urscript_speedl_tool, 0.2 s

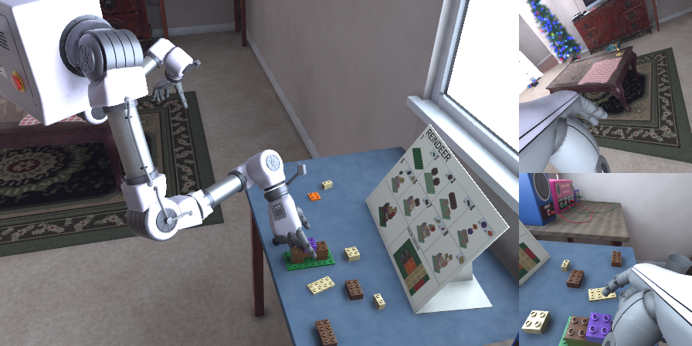R 111 850 867, 50 86 7, -2 9 -100, 58, tips 15 -3 124, 25 97 126, 5 44 75, -11 40 66, -27 38 60. L -331 799 1561, 8 99 9, 76 0 -65, 96, tips 15 12 123, 26 -105 124, 5 -106 125, -16 -106 122, -40 -102 103. Base. Camera 1664, -1 59 81, 100 2 0

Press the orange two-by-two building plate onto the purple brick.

speedl(in_tool([0.042, -0.028, -0.067, 0.07, -0.03, -0.13]), a=5) # right
rq_move(138) # right
set_thumb([0.000, 0.033, -0.033]) # right
set_index([-0.003, -0.034, -0.016]) # right
set_middle([0.000, 0.000, 0.000]) # right
set_ring([0.000, 0.000, 0.000]) # right
set_little([0.000, 0.000, 0.000]) # right
speedl(in_tool([0.000, 0.000, 0.000, 0.00, 0.00, 0.00]), a=5) # left
rq_move(0) # left
set_thumb([0.000, 0.000, 0.000]) # left
set_index([0.000, 0.000, 0.000]) # left
set_middle([0.000, 0.000, 0.000]) # left
set_ring([0.000, 0.000, 0.000]) # left
set_little([0.000, 0.000, 0.000]) # left
set_base([0.000, 0.000, 0.00])
